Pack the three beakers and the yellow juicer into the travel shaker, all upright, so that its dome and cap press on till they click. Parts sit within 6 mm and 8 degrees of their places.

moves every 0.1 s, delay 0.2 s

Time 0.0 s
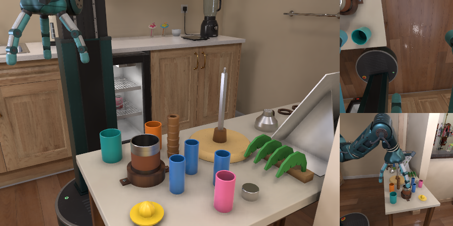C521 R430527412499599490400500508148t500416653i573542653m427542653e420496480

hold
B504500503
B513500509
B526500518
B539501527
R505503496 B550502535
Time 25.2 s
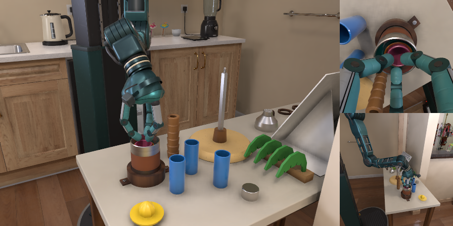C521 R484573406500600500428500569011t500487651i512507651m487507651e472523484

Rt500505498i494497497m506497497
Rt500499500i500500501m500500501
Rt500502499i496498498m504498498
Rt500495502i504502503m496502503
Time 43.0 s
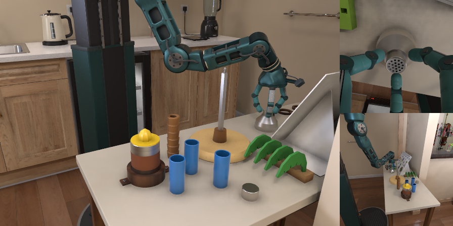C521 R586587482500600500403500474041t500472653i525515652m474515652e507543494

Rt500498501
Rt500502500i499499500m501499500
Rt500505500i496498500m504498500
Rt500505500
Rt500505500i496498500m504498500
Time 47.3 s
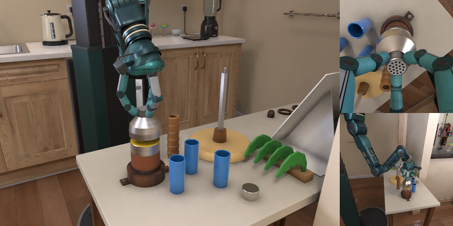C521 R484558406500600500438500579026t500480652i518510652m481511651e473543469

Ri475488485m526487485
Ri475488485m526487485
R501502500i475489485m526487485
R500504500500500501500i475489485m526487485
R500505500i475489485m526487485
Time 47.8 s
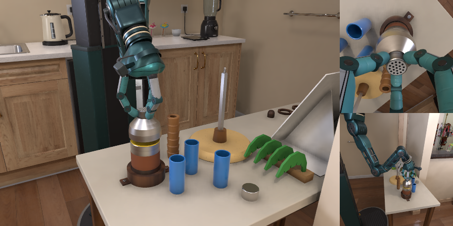C521 R484558406500600500438500579026t500480652i518510651m481511651e473543469

R500505500501500501500i475489485m526487485
R500506500i475489485m526487485
R500506499i475489485m526487485
R500505500i475489485m526487485
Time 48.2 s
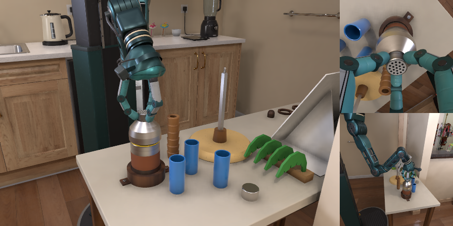C521 R484560406499600501438498579026t500480652i518510651m481511651e473544470

R500505500i475489485m526487485
R500505500i475489485m526487485
R500506500i475489485m526487485
R500506501i475489485m526487485
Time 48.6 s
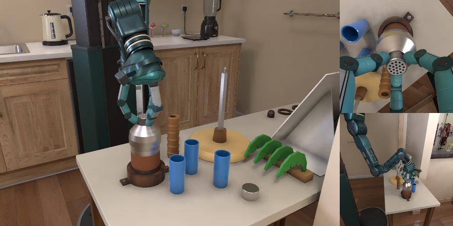C521 R484562405499600501438498579026t500480652i518510651m481511651e473544471

R500505501i474489485m526487485
R500506500i475489485m525488485
R500509500i475489485m525488485
R500511500i475490486m525488486
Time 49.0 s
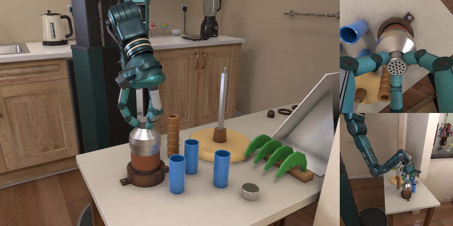C521 R484564406499600501438498579025t500480652i518510651m481511651e473545472

R500512500i476486485m524486485
R501501499500500500500
hold
R500501499500500500500
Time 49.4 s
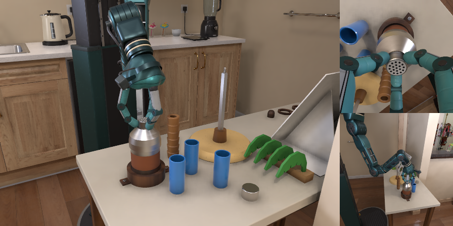C521 R484565405499600500438499579025t500479652i518510651m481511651e473545473

hold
R500501500
hold
Rt500515493i481489490m519489490
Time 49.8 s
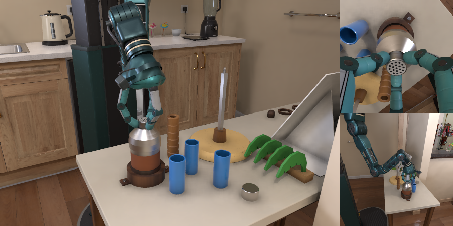C521 R484564406499600501438498579025t500480652i518510651m481511651e473545473

R500501500t500505498i493496497m507496497
R500500500t500499500i501500500m499500500
Rt500499500
R500499500t500498500i501501500m499501500
R501492500t500498500i501501500m499501500
R502484499499499500500t500494500i505503500m495503500
R507478496494497500500t500488500i512507500m490506500
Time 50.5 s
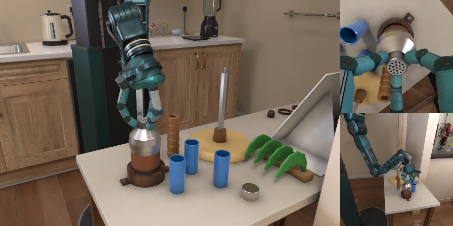C521 R484564405499600501438498579030t500477652i520512652m479512651e473545473

R514479492490496499500t500488500m490506500
R525486489486495497500m493504501
R535496487485494495500
R543505486486494495500
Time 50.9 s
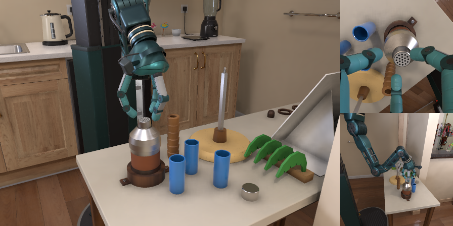C521 R487556403499600493436505576051t500466652i530517652m471517652e474544470

R547511486487494494500
R549515486490494494500
R549516485494494496500
R549518485498494497500
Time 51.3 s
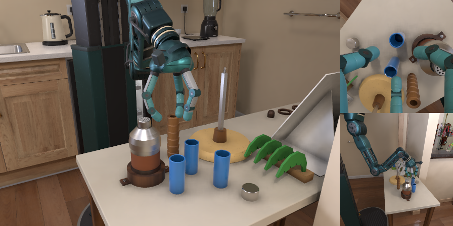C521 R505557397508596473430525567058t500463652i533519652m468519652e478546476

R549520486502494499500
R548523486507495501500
R545525487510495503500
R538528489513494505500
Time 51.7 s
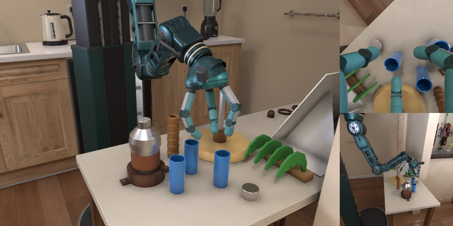C521 R526565391514595471426529560058t500463652i533519652m468519652e484544474

R530531491514494507500
R521533494512494508500
R514534497510495507500
R507529500507497505500
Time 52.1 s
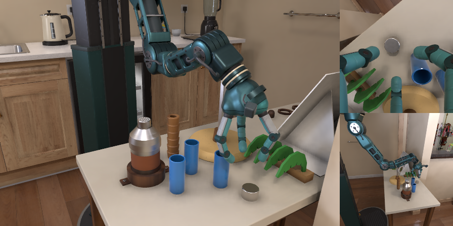C521 R544579386506599492418510557058t500463652i533519652m468519652e497533458

R503521501503498503500
R500511501
hold
hold
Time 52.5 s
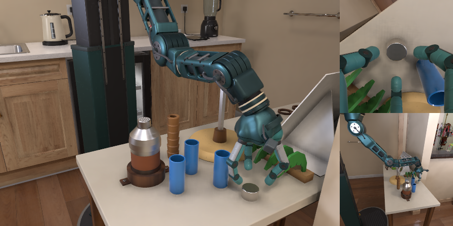C521 R547590386499600500416499553058t500463652i533519652m468519652e500529453

hold
R500509499t500502500i498499500m502499500
R500518498t500504500i497498500m504498500
R500521499m504498500
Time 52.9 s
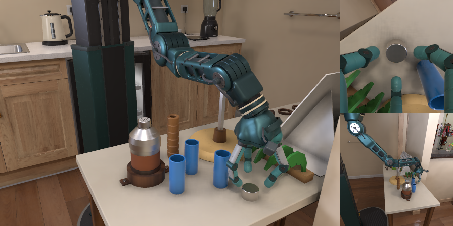C521 R547590386500600500416500554058t500463652i533519652m468519652e500529454

R500519500t500503500i497498500m503498500
R500511500t500502500i497498500m504498499
Rt500508498i490494497m511494496
R500500500t500500501i499500500m501499500
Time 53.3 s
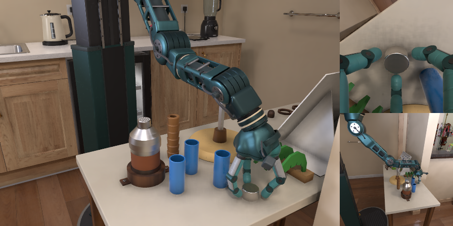C521 R547598386499600500416499554050t500467652i529517652m471516652e501528452

Rt500504499i495497499m505497499
Rt500497501i504502502m495503502
Rt500501500i501500501m499500501
Rt500503501i498499501m502499501
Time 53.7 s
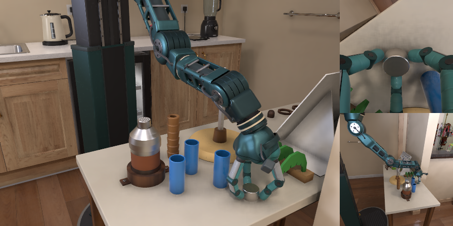C521 R547599386500600500416500554038t500471651i524514651m477513651e501527452

Rm503498501
Rt500504500i496498500m504498500
Rt500499500i501500500m504498500
Rt500504499i495497498m505497498
Rt500513495i485491493m514492493
Rt500517493i480488490m518489490
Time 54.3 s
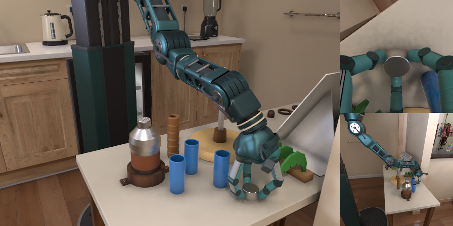C521 R547599386500600500416500554036t500473653i524514653m478513653e501527452

R500498500
R500490500
R499480499500501500500
R496467498500502500500i481488490
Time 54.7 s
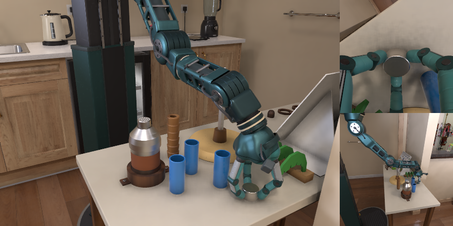C521 R547599386500600500416500554033t500475652i522513652m480511652e501528452

R492456497501504500500t500516493i480488490m518489490
R483452498501506500500t500517492i479487489m520489489
R474453501500507500500t500519491i476486487m522487487
R465459506500508500500t500521490i474484485m524486486
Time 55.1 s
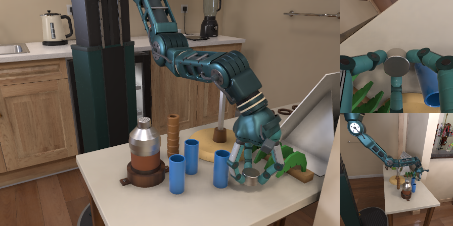C521 R544583385500600500418500557032t500475652i522513652m480511651e498530454

R459465511501507500500i474484485
R454471515501507501500i475484485
R452476517501507501500i475484485
R451479519501507501500
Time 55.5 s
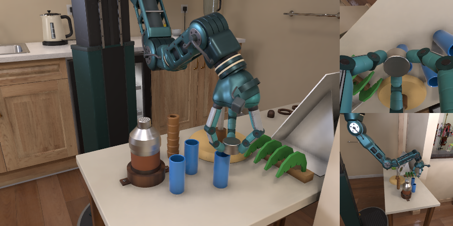C521 R531568387501600500424501565032t500475652i522513652m481511651e493533456

R451480520501506501500
R451483520501507501500
R451486520501507501500
R452491520501508501500
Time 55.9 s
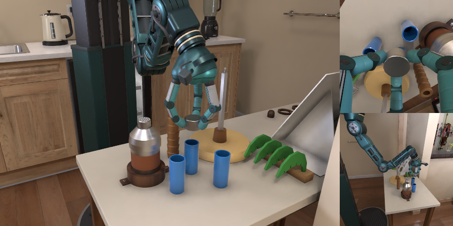C521 R510558395500600499431501572032t500475652i522513652m481511651e484538461

R455497519501508500500
R467504514501506500500i475484485
R480508508501504501500i475484485
R491506504501502501500i475484485
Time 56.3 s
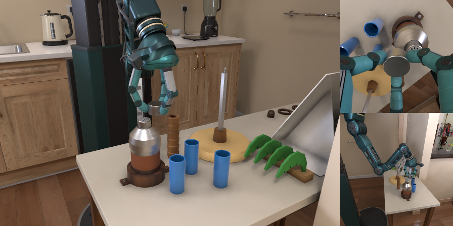C521 R490554404500600499440501580032t500475652i522513652m481511651e476542466

Ri475484485
Ri475484485
Ri475484485
Ri475484485
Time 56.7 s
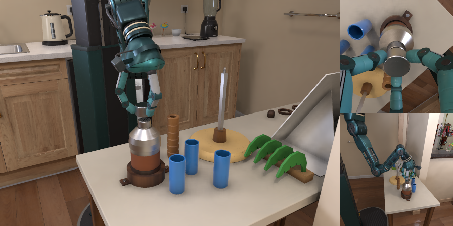C521 R484556406500600500443500582032t500475652i522513652m481511651e473543469

R500502500i475483485
R501503500i475483485
R501504500i475483485
R500504500499500500500i475483485
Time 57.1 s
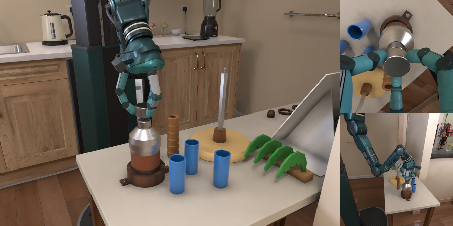C521 R484556406500600500443499582032t500475652i522513652m481511651e473543469

R500504500i475483485
R500504500i475483485
R500505500i475483485
R500505500i475483485
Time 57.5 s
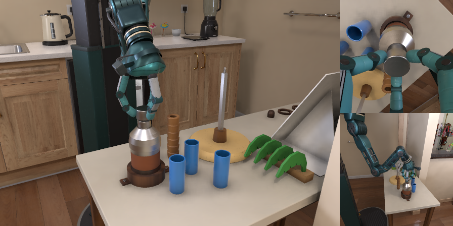C521 R485558406500600500443500582032t500475652i522513652m481511651e473544470

R500506500i475483485
R500506500i475483485
R500506500i475483485
R500505500i475483485m523487487
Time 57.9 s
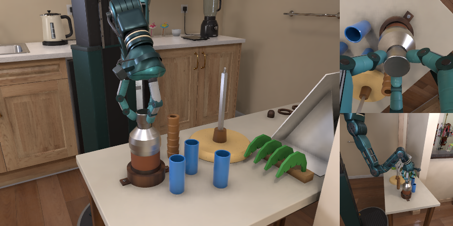C521 R485560406500600500443500582032t500475652i522513652m481511651e473544471

R500506500i475483485
R500506500i475483485
R500506500i475483485
R500506500i475483485
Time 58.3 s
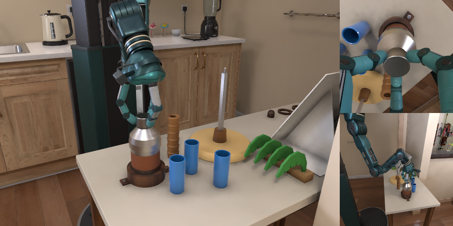C521 R485563406500600500443500582032t500475652i522513652m480511651e473545473

R500508500i475483485
R500511500i476483485
R500512500i476483486
R500501498500500500500m524486486
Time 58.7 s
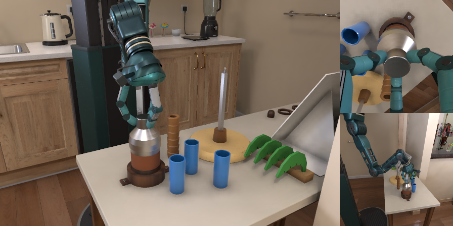C521 R485564406500600499443501582032t500475651i522513651m480511651e473545474

R500500499501500500500
hold
hold
hold
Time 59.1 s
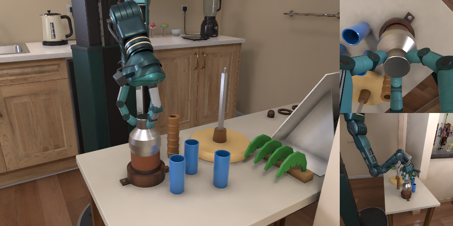C521 R485563406500600499443501582032t500475651i522513651m481511651e473545474

hold
Rt500518492i478487488m521488488
Rt500507497i490494496m509495496
R500501500t500499500i500500501m500500501
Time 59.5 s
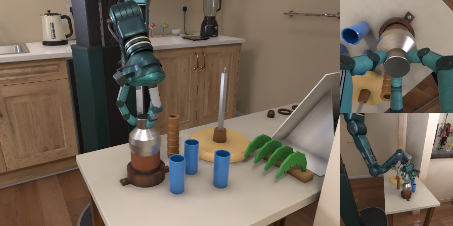C521 R485563406500600499443501582032t500475651i522513651m481511651e473545474

R501500500t500499500i501500500m499500500
R501494500t500499500i501501500m499501500
R500486499t500498499i501501499m499501499
R500479500495500500500t500496500i503502500m496502500
R500475501490499499500t500489501i509505500m488507500
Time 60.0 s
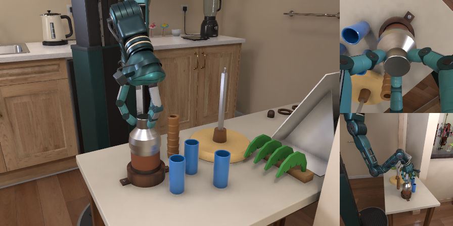C521 R485562406500600499443501582037t500473652i524514652m478512652e473545473

R501475499486498498500t500485501i513508501m484509501
R501475494484498498500t500484500i514508500m484509500
R501475491484499499500t500490500m490506500
R501475490484499499500t500495500i505503500
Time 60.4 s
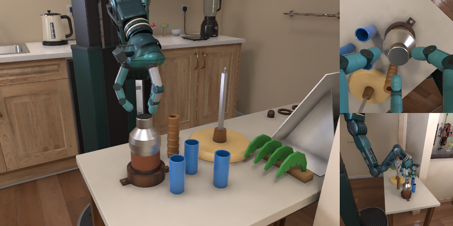C521 R485553405502599486442512580058t500462652i532519652m468518652e473545473

R501477490485498499500
R501479492486498499500
R500484494490499499500
R500489496493499499500
